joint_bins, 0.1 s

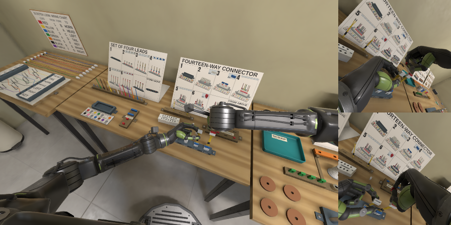R joints 83 38 -99 121 37 -91 105, 472 -135 948, 8 -1 -100, 95 -31 8, 0, tips 17 36 105, 19 54 107, 6 45 65, -10 42 58, -22 41 53. L joints 29 28 -65 89 -8 12 135, 436 -85 908, -17 -98 -4, -98 17 1, 12, tips 15 -34 125, 24 -60 126, 7 -60 125, -10 -40 66, -21 -39 59. Torso joints 461. Base. Head 6 49. Camera 101 8 1427, 65 7 -75, 10 -99 0

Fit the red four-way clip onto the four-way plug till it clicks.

129 121 128 133 129 119 136 0 128 128 128 128 128 128 128 128 128 128 128 128 128 128 128 128 128 128 128 128 128 128 31 128 128 128 128 128 128 128 128 128 128 128 128 128 128 128 128 128 128 128 128 128
